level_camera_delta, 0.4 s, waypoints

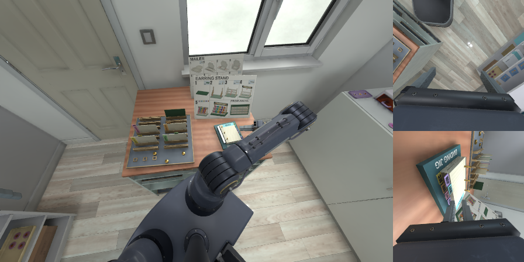R 291 690 486, -90 37 21, -40 -91 -10, 16. L -608 454 18, 0 100 0, -69 0 -72, 110. Base. Head -46 56. Camera 755, 0 83 56, 100 0 0

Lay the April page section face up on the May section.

R486487500513487481500 L501500500500500500500 B500500500 E500500
